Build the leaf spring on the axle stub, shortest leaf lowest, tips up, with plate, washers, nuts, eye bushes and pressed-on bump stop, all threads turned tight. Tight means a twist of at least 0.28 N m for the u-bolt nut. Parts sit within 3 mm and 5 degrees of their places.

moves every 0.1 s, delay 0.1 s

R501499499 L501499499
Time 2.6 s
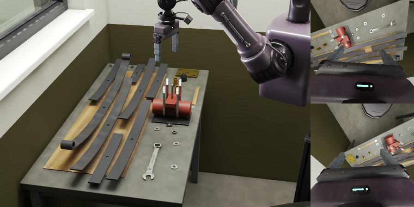C528 R582643715500600500447500415110e656576699 L512657629500600500447500415110e543581559

hold
R502499501
R505498505500501501500
R508496509501502503500
R511495513501502503500 L501500499
R514494517500502503500e512501499
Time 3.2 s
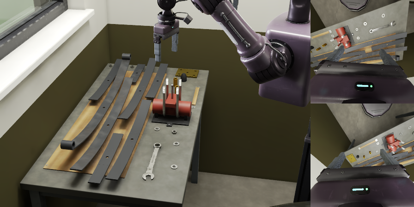C528 R583643717498600500446499416110e659577700 L512657629500600500447500415110e543581559

R516494520500502504500e515502499
R519495522500503505500e519505501
R522496524500503506500e522508501
R526497525500503506500e524510501
R528500525500503506500e525512502
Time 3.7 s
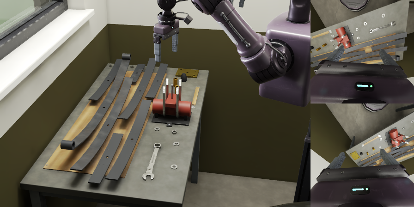C528 R592640730490599500442494419110e669579700 L512657629500600500447500415110e543581559

R530503525499503507500e526514503
R531506525499502508500e527517504
R531511523499501508500e527520504
R530517521498500508500
R528522518497499508500
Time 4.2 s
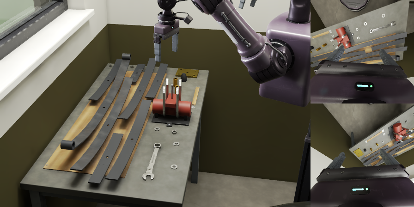C528 R608643744475597498441483421110e686589702 L512657629500600500447500415110e542581559

R524526515497498508500
R519531511496497507500
R514536507496495507500
R507539503496493508500e511536512
R500541499497491508500e507541515
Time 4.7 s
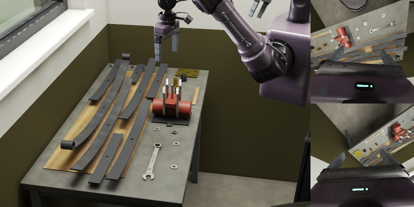C528 R620659753461591489449468420110e698605706 L512657629500600500447500415110e542581559

R492542495497489507500e501539516
R485542490498487506500e495536517
R479541486499485506500e491533517
R474538483500483506500e486531518
R471535481501482505500e480531520
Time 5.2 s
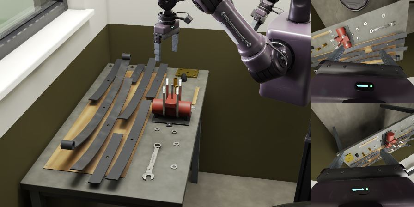C528 R614683750453584474473458413110e698626714 L512657629500600500447500415110e542581559

R468531479502481504500e476526520
R467527478503480504500
R468524478505479503500
R470520479506478502500e469512517
R472516481508478501500e468504516
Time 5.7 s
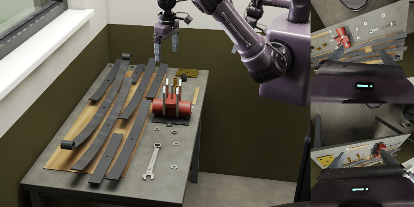C528 R597700739459582460511461409110e685638723 L512657629500600500447500415110e543581559

R475512485509479501500e469496514
R479510488510480500500e470491511
R483508491511480499500e470490510 L501499498
R486505495511481499500e471487507
R489503499512482498500e471485505
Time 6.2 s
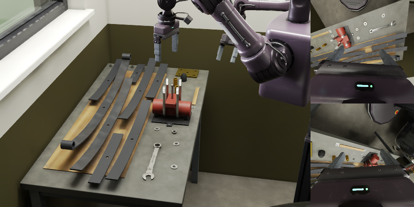C528 R584707732475589461547476415110e669636729 L512657629500600500447500415110e543581559

R492500504512483497500e473483504
R495498506512485497500e478482502
R497496509512487497500e480481500
R499495511512488497500e481481499
R500494513511489497500e483481498
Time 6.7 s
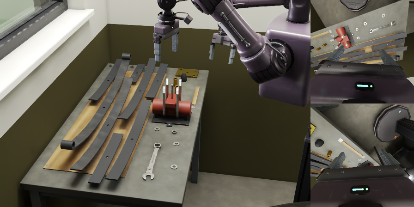C528 R579708735489596476571491430110e657627730 L512657629500600500447500415110e543581559

R501492513510490497500e485481497
R502492513509492497500e487484497
R503492512508493497500e488486497
R503492511507494497500e490488497
R503492509506496498500e491490497
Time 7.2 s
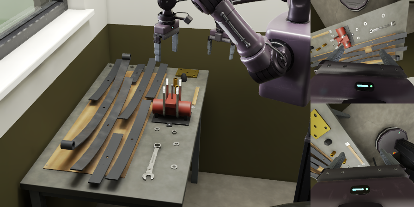C528 R580704743497600493582498443110e652618729 L512657629500600500447500415110e543581559

R503494506504497498500e493493498
R502496503503498499500e493496499
R501497501e495497499
hold
hold
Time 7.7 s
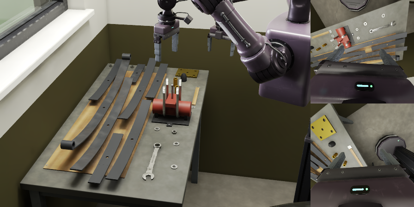C528 R580702746500600500585500447110e650614728 L512657629500600500447500415110e543581559

hold
hold
hold
R501499497
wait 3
B502499502
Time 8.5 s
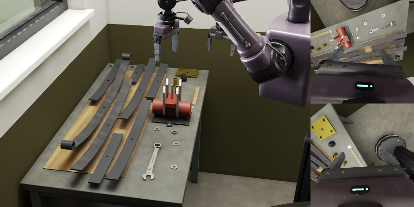C528 R580702746500600500585500447110e651614728 L512657629500600500447500415110e543581559

B508496506
R500499499 B515492512
R499500500500500499500 B522489517
B529486522
B535483526
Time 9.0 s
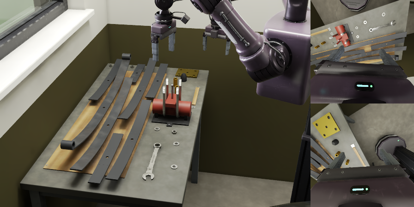C528 R573701749500600500587500450110e642614733 L508657630500600500450500413110e541581561

B539481530
B543480533
B546478535
B548477536
R500499499 B549477537
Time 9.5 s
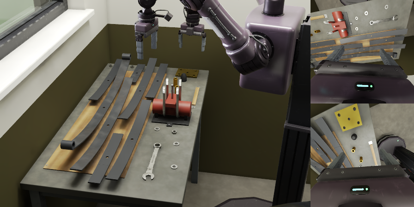C528 R541701761500600500592500460110e613614753 L491657635500600500461500408110e532581571

B548478537
B547478536
B544479534
B541481532
B536483528
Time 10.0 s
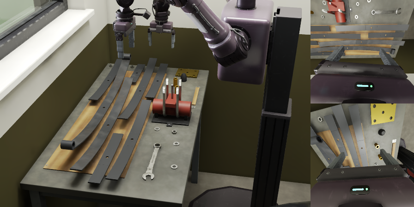C528 R503702770500600500596500474110e575614772 L470657638500600500474500404110e520581580

B531485524
B525487519
B518491514
B511494509
hold
